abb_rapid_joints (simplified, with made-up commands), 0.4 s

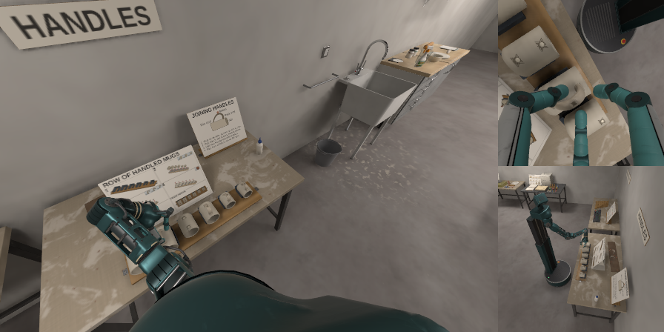R joints -31 34 77 -38 -110 -119, 484 179 173, -22 -6 -97, -66 74 10, 40, tips 0 -28 153, 25 14 153, -24 14 153. Torso joints 793. Base. Head -24 48. Camera 102 -32 866, 61 -27 -74, -41 -91 0
MoveAbsJ [-31.0,33.8,77.4,-38.2,-109.8,-119.1], v10, fine, tool0;
g_MoveTo 40.0;
Set_thumb [0.0,-28.5,152.5];
Set_index [24.7,14.3,152.6];
Set_middle [-24.2,14.0,152.6];
Set_torso [793.1];
Set_base [0.0,0.0,0.0];
Set_head [-24.0,48.1];

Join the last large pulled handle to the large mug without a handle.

MoveAbsJ [-30.8,33.9,77.9,-38.4,-110.3,-119.7], v10, fine, tool0;
g_MoveTo 40.5;
Set_thumb [0.0,-28.2,152.8];
Set_index [25.5,14.3,152.1];
Set_middle [-24.5,13.6,151.8];
Set_base [0.1,0.0,0.0];
